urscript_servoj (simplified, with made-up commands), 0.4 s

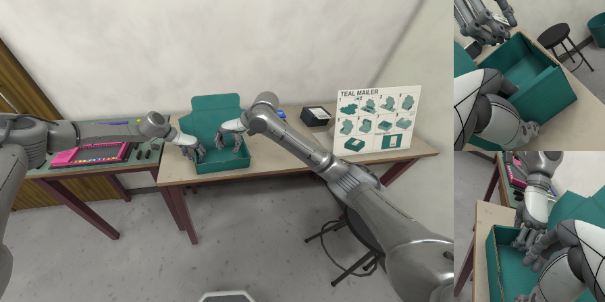R joints 50 32 -37 111 63 -80 8, 624 -28 976, -3 6 -100, 48 88 4, 40, tips 14 22 134, 25 78 135, 7 78 135, -11 79 131. L joints 77 51 -101 74 -30 40 96, 664 122 880, 1 -9 -100, -9 99 -9, 3, tips 19 -51 132, 24 -70 134, 7 -70 133, -11 -70 130. Torso joints 719. Base. Camera 139 -3 1422, 73 -3 -69, -5 -100 0
right: servoj([0.8760, 0.5655, -0.6445, 1.9385, 1.1012, -1.3894, 0.1327])
right: rq_move(157)
right: set_thumb([0.014, 0.022, 0.134])
right: set_index([0.025, 0.078, 0.135])
right: set_middle([0.007, 0.078, 0.135])
right: set_ring([-0.011, 0.079, 0.131])
left: servoj([1.3442, 0.8903, -1.7635, 1.2901, -0.5209, 0.7025, 1.6760])
left: rq_move(247)
left: set_thumb([0.019, -0.051, 0.132])
left: set_index([0.024, -0.070, 0.134])
left: set_middle([0.007, -0.070, 0.133])
left: set_ring([-0.011, -0.070, 0.130])
set_torso([0.719])
set_base([0.000, 0.000, 0.0000])

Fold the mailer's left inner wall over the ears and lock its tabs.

right: servoj([0.8422, 0.4847, -0.7105, 2.0691, 0.8069, -1.4809, 0.5406])
right: rq_move(158)
right: set_index([0.025, 0.079, 0.136])
right: set_middle([0.007, 0.079, 0.135])
left: servoj([1.3432, 0.8897, -1.7643, 1.2899, -0.5220, 0.6991, 1.6767])
left: rq_move(254)
left: set_thumb([0.013, -0.076, 0.119])
left: set_index([0.023, -0.055, 0.129])
left: set_middle([0.007, -0.063, 0.130])
left: set_ring([-0.011, -0.064, 0.129])
